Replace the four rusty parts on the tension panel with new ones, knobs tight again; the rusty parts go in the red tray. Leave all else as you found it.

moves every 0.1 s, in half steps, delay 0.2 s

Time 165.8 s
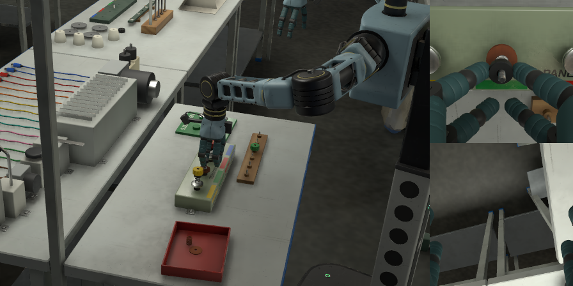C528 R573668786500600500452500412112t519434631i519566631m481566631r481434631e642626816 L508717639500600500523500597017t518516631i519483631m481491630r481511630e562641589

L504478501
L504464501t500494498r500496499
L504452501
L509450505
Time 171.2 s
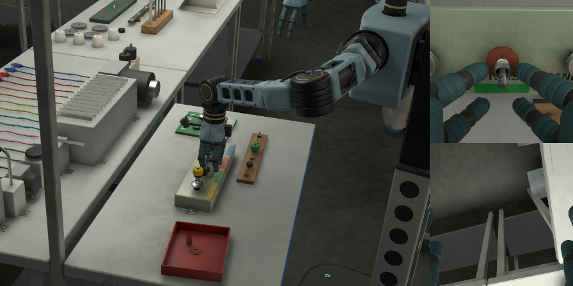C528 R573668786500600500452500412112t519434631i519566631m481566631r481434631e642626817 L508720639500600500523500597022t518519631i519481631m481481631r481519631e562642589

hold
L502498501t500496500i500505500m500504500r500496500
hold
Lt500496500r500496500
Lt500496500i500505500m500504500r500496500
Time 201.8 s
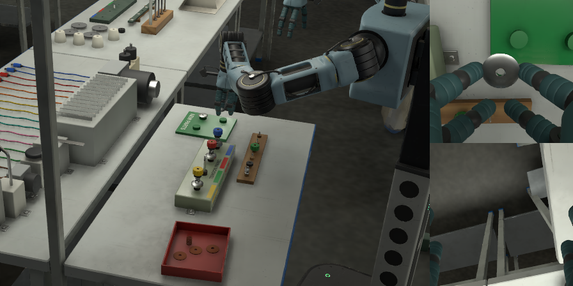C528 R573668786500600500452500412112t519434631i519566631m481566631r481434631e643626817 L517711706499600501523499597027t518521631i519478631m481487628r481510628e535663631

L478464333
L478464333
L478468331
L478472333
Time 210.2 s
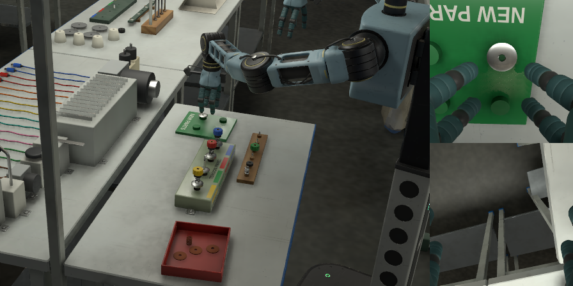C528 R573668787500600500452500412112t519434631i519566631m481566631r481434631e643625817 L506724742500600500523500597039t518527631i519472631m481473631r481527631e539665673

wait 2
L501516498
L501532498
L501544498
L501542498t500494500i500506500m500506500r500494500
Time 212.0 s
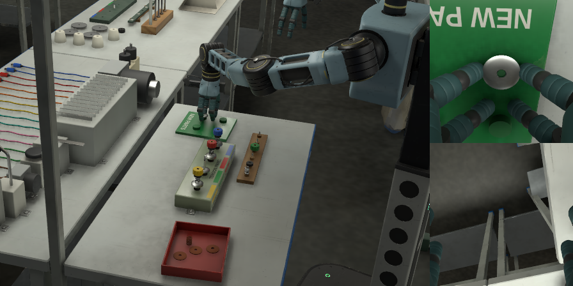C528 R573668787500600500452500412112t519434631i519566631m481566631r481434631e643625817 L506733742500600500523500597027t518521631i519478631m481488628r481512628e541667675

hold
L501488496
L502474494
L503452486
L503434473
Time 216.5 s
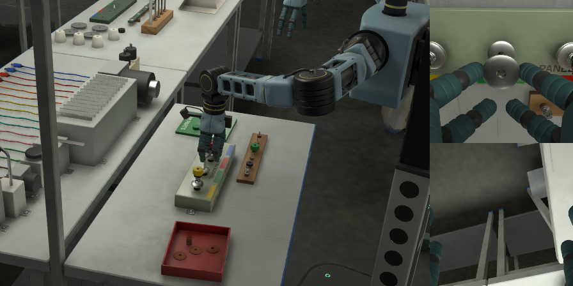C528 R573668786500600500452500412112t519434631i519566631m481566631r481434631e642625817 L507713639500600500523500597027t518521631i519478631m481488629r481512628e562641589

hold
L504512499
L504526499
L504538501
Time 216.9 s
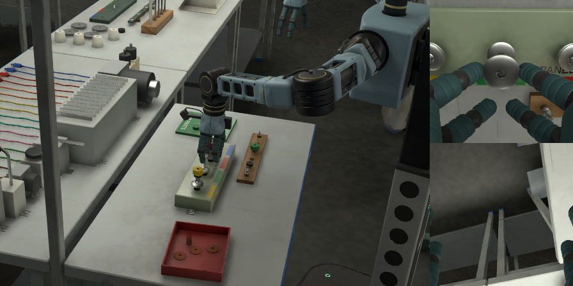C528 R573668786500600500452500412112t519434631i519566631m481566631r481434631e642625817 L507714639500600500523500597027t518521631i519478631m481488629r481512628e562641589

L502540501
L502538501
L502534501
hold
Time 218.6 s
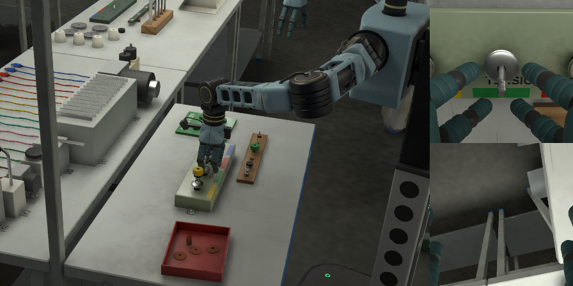C528 R573668786500600500452500412112t519434631i519566631m481566631r481434631e642625817 L507719639500600500523500597031t519523631i519476631m481483630r481517630e562642589

L516442503t500499500i500502500m500500499r500499500
L538466513t500501501i500498501m500494501r500506502
L562494524m500496501
L593526537
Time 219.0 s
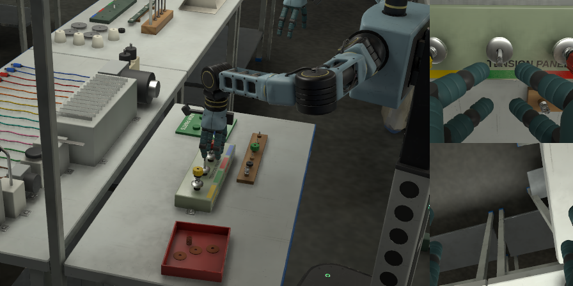C528 R573668786500600500452500412112t519434631i519566631m481566631r481434631e642625816 L509709640500600500523500597021t519519630i519482630m481484630r481515630e564639588

L618548545
L625560548
L618560545
L590556534
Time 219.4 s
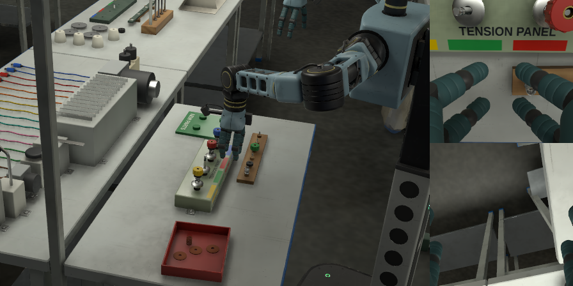C528 R573668786500600500452500412112t519434631i519566631m481566631r481434631e642625817 L526715647499600500523501597022t519519631i519481631m481481631r481519631e567637586

L562548524
L534532512
L515516505
hold
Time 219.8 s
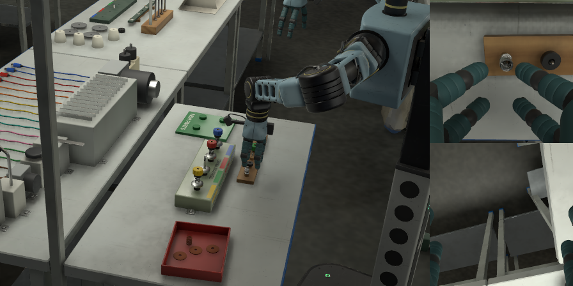C528 R573668786500600500452500412112t519434631i519566631m481566631r481434631e642625817 L538724652500600500523500597022t519519631i519481631m481481631r481519631e566638587

hold
hold
L502512501
L499522502
L501530503
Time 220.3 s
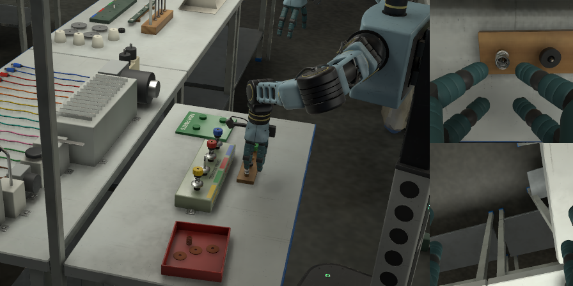C528 R573668786500600500452500412112t519434631i519566631m481566631r481434631e642625817 L539724652500600500523500597022t519519631i519481631m481481631r481519631e566639587

L502530501t500496500i500504500m500505500r500495500
hold
L503510499t500495500i500504500m500505500r500495500
Lt500495500i500504500m500505500r500494500
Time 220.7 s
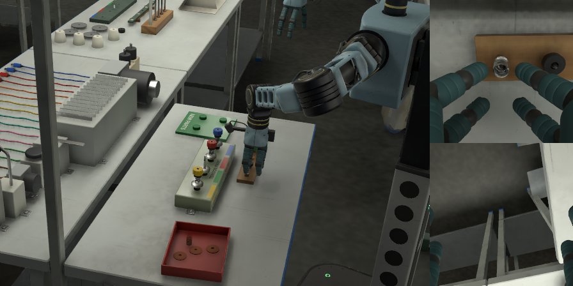C528 R573668786500600500452500412112t519434631i519566631m481566631r481434631e642625817 L538729652500600500523500597019t519518631i519482631m481483631r481517631e564641588

Lt500495500i500504500m500505500r500495500
Lt500495500i500504500m500505500r500495500
Lt500501500i500499500m500505500r500494500
Lm500505500r500495500
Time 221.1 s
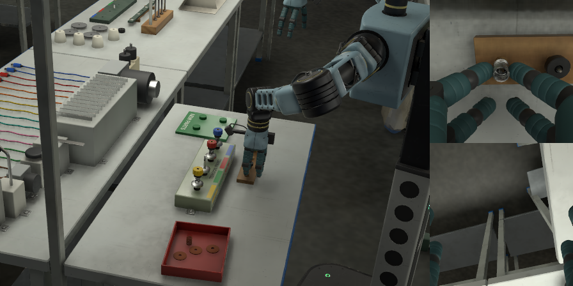C528 R573668786500600500452500412112t519434631i519566631m481566631r481434631e642625816 L538730652500600500523500597011t519513631i519486631m481489631r481511631e564641588

Lm500505500r500495500
L502500501t500495499i500507498m500504498r500496498
Lt500491497i500512496m500508495r500492495
Li500512496m500508495r500492495
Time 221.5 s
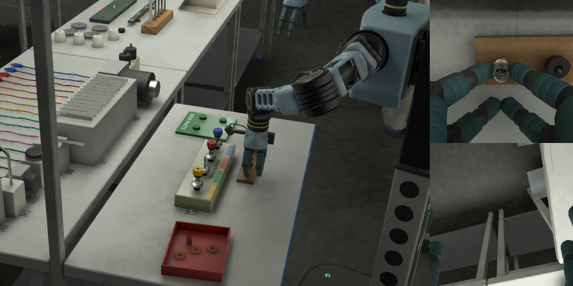C528 R573668786500600500452500412112t519434631i519566631m481566631r481434631e642625817 L538730652500600500523500597013t519514631i519485631m481493632r481507632e564641588

Lr500492496
hold
hold
L503478499
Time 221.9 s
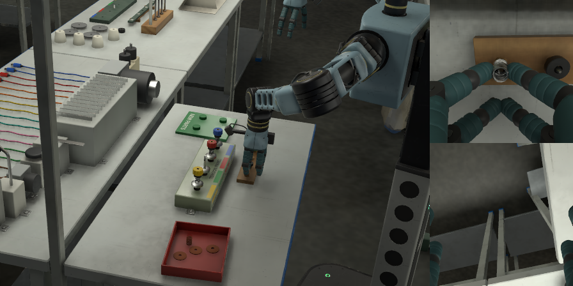C528 R573668786500600500452500412112t519434631i519566631m481566631r481434631e642625817 L538730652500600500523500597009t519511631i519487631m481494630r481506630e564641588

L501458498
L487438494
L470430488
L439426474
L409424462
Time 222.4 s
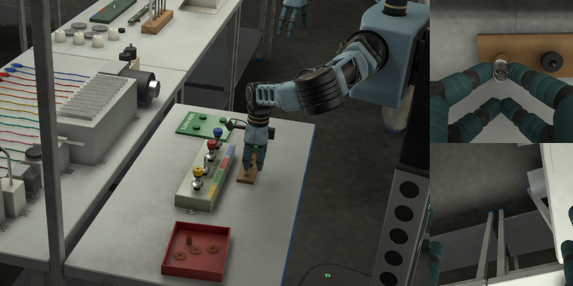C528 R573668786500600500452500412112t519434631i519566631m481566631r481434631e642625817 L537723651500600500523500597009t519511631i519487631m481494630r481506630e566637587

L389426455
L387432454
L400450459
L421470466
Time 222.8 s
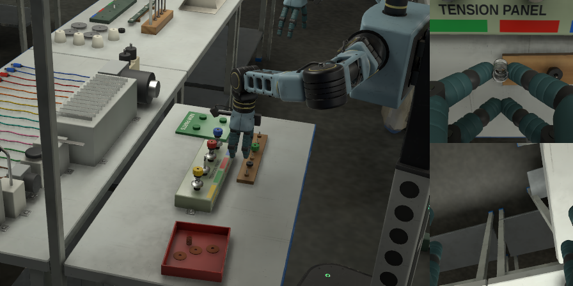C528 R573668786500600500452500412112t519434631i519566631m481566631r481434631e642626817 L522711645500600500523500597009t519511631i519487631m481494630r481506630e567636587

L447496477
L469514485
L487516494
L497510497
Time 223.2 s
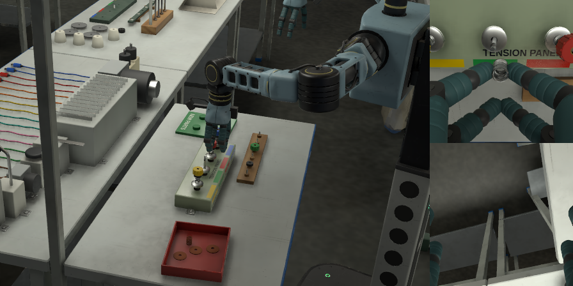C528 R573668786500600500452500412112t519434631i519566631m481566631r481434631e642625817 L509707640501600501523499597009t519511631i519487631m481494630r481506630e564639588

hold
hold
hold
L502504501
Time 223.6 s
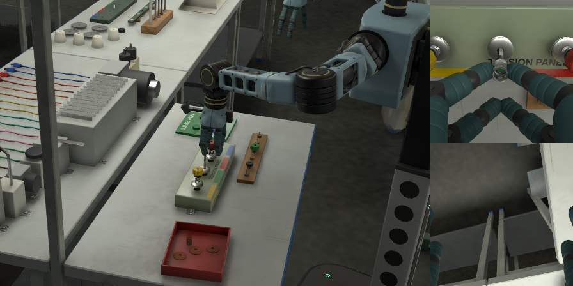C528 R573668786500600500452500412112t519434631i519566631m481566631r481434631e642625817 L508709639500600500523500597009t519511631i519487631m481494630r481506630e563639588

L502508501
L502510501
L502510501
L502508501
hold
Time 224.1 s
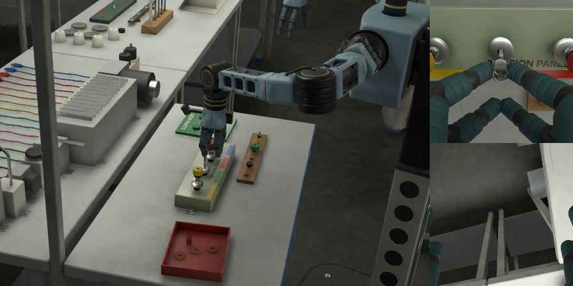C528 R573668786500600500452500412112t519434631i519566631m481566631r481434631e642625817 L508710640500600500523500597009t519511631i519487631m481494630r481506630e563640588

hold
hold
L504510499
L504522499
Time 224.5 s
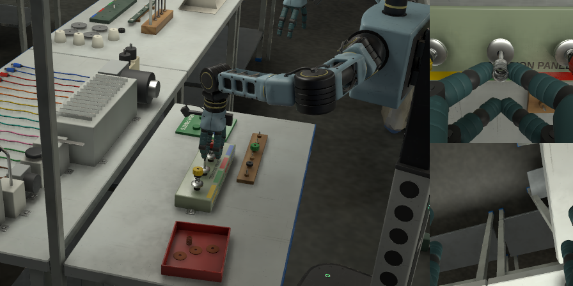C528 R573668786500600500452500412112t519434631i519566631m481566631r481434631e642625817 L508711640500600500523500597009t519511631i519487631m481494630r481506630e563640589

L503534499
L502536501
L502534501
L504530501
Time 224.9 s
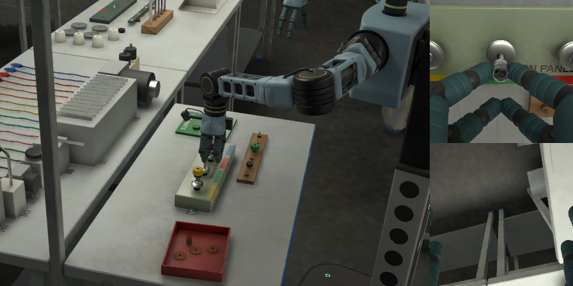C528 R573668786500600500452500412112t519434631i519566631m481566631r481434631e642625817 L508716639500600500523500597009t519511631i519487631m481494630r481506630e562641589

hold
L503510499
hold
L502500501
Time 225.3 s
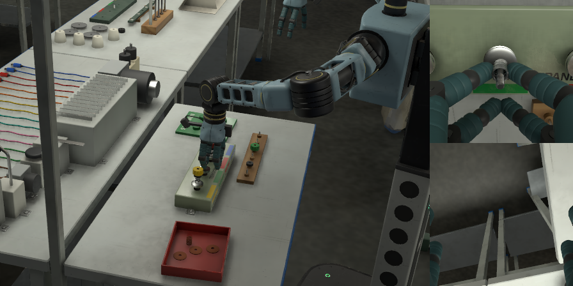C528 R573668786500600500452500412112t519434631i519566631m481566631r481434631e642625817 L508720640500600500523500597009t519511631i519487631m481494630r481506630e562642589

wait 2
Lt500497499i500506498m500504498r500496498
Lt500499500i500499500m500499500r500499500
Lt500502500i500498500m500498500r500502500
L503494499t500501500i500499500m500499500r500501500
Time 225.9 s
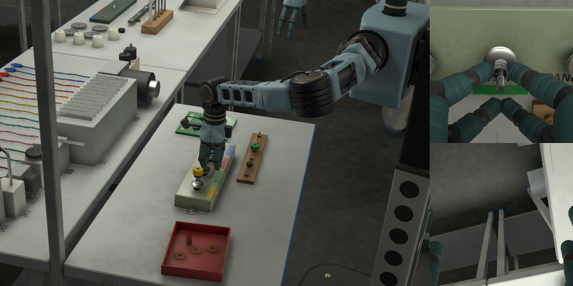C528 R573668786500600500452500412112t519434631i519566631m481566631r481434631e642625817 L508720640500600500523500597009t519512631i519486631m481493630r481506630e561642589

L503478499t500503500i500498500m500498500r500503500
L502458501t500504500i500496500m500495500r500506500
L504442501t500509500i500491500m500488500r500514500
L508438503t500507500i500495500m500488501
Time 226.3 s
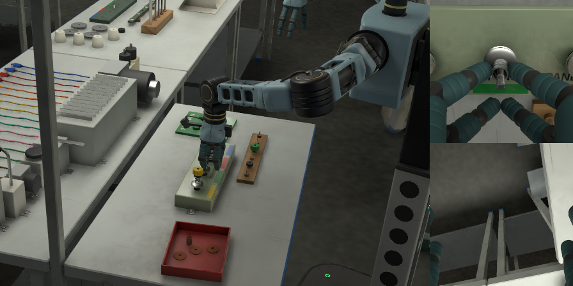C528 R573668786500600500452500412112t519434631i519566631m481566631r481434631e642625817 L508718640500600500523500597014t519514631i519484631m481491630r481508631e562641589

L518448510t500505500
L534466523
L561494544
L586520564
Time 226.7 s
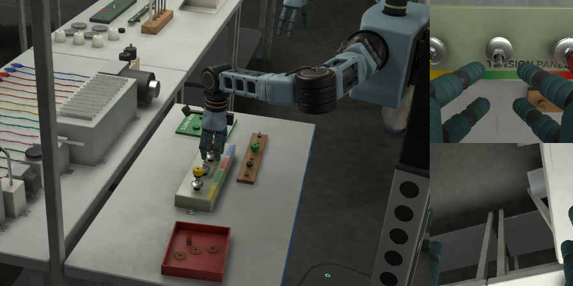C528 R573668786500600500452500412112t519434631i519566631m481566631r481434631e642625817 L509709640500600500523500597027t519521631i519478631m481480631r481520631e564639588

L608542578m500499500
L618552586500500500500
L617554583
L605552575
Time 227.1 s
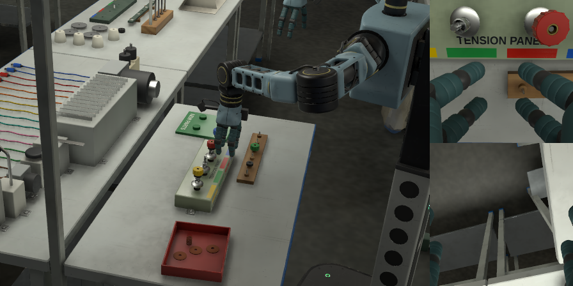C528 R573668786500600500452500412112t519434631i519566631m481566631r481434631e642625817 L523713651499600500523500597028t519522631i519478631m481479631r481521631e563640588

L578548557
L553544537
L529530519
hold
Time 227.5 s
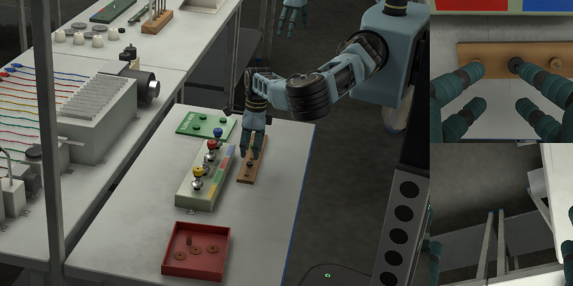C528 R573668786500600500452500412112t519434631i519566631m481566631r481434631e642625817 L539722662499600499523501597028t519522631i519478631m481478631r481521631e558648592

hold
hold
hold
hold
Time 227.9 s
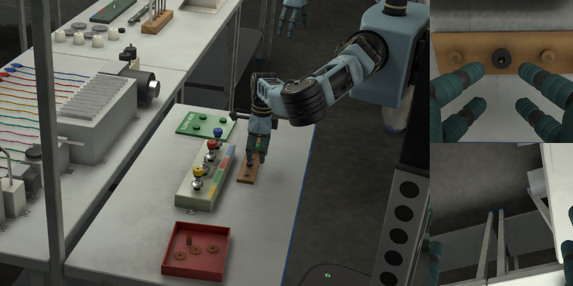C528 R573668786500600500452500412112t519434631i519566631m481566631r481434631e642625817 L541724664500600500523500597028t519522631i519478631m481478631r481521631e558649592

hold
hold
L501500498
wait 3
L502514501
L502530501
L502540501
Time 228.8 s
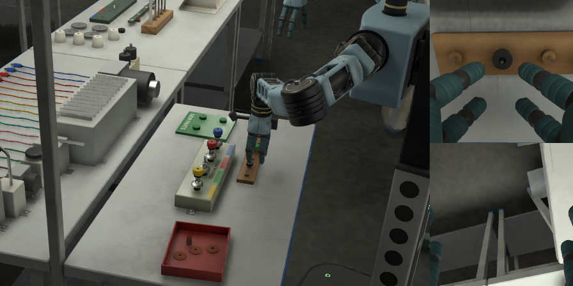C528 R573668786500600500452500412112t519434631i519566631m481566631r481434631e642625817 L541725664500600500523500597028t519522631i519478631m481478631r481521631e558649592

L503540499t500494500i500506500m500506500r500495501
L503530499t500490500r500490501
Lt500495500
Lt500495500i500506500m500506500r500494500
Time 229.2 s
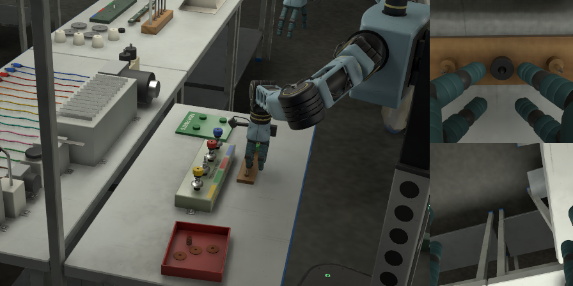C528 R573668786500600500452500412112t519434631i519566631m481566631r481434631e642625817 L541731664500600500523500597020t519517631i519482631m481482631r481518631e557652593

Lt500498499i500503499m500502499r500498499
Lt500495498i500507497m500506497r500495497
Lt500492497i500511495m500509496r500491496
Li500511496m500508497
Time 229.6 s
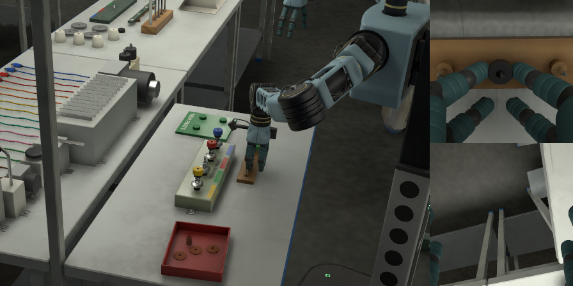C528 R573668786500600500452500412112t519434631i519566631m481566631r481434631e642625817 L541732664500600500523500597016t519515631i519483632m481486630r481512631e557652593

hold
hold
L502478501r500498499
L501456498
L490438492
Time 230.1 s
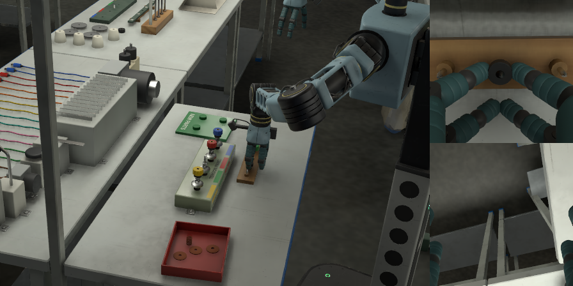C528 R573668786500600500452500412112t519434631i519566631m481566631r481434631e642625816 L541732664500600500523500597015t519514631i519483631m481492628r481506628e557652593

L479434482
L453436465
L428438445
L405440431
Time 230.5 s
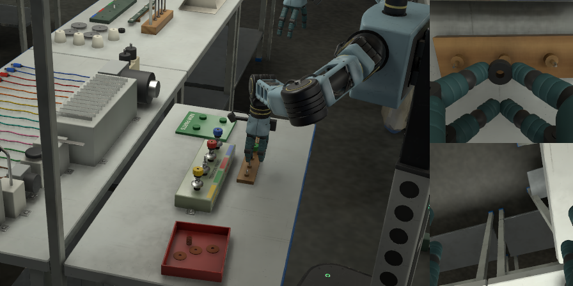C528 R573668786500600500452500412112t519434631i519566631m481566631r481434631e642625817 L539723662500600500523500597015t519514631i519483631m481492628r481506628e559646591

L395442423
L398446422
L405452427
L420466438
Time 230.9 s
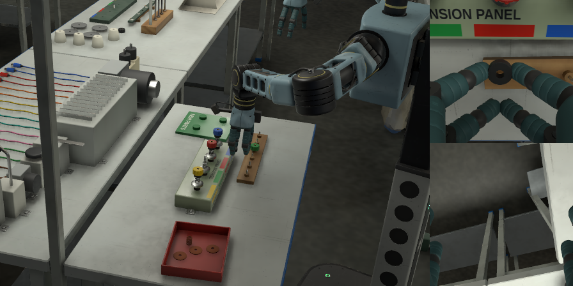C528 R573668786500600500452500412112t519434631i519566631m481566631r481434631e642626817 L523713651500600500523500597015t519514631i519483631m481492628r481506628e563639588

L437484450
L458504468
L477518481
L490518492
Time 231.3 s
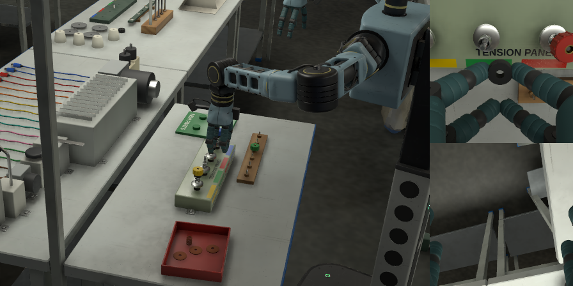C528 R573668786500600500452500412112t519434631i519566631m481566631r481434631e642625817 L510708641500600500523500597015t519514631i519483631m481492628r481506628e563639588

hold
hold
hold
hold
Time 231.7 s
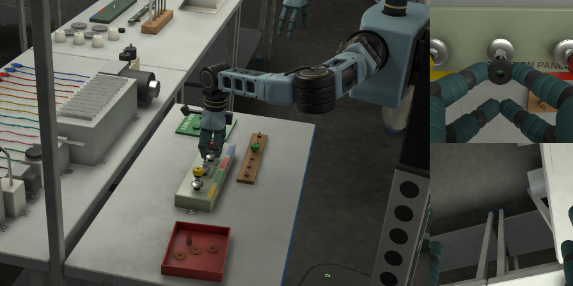C528 R573668786500600500452500412112t519434631i519566631m481566631r481434631e642625817 L507711640500600500523500597015t519514631i519483631m481492628r481506628e563640589

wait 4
L504502499
L504508501
L504512501
L504512501
hold
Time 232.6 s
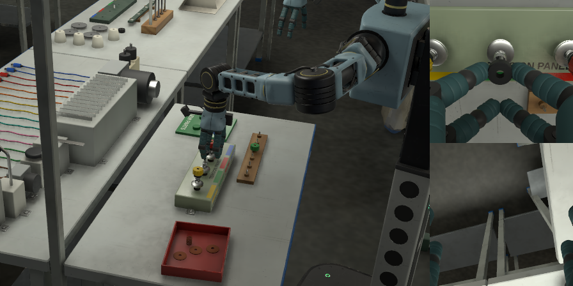C528 R573668786500600500452500412112t519434631i519566631m481566631r481434631e642625817 L508712640500600500523500597015t519514631i519483631m481492628r481506628e563640589

hold
hold
hold
L503508499
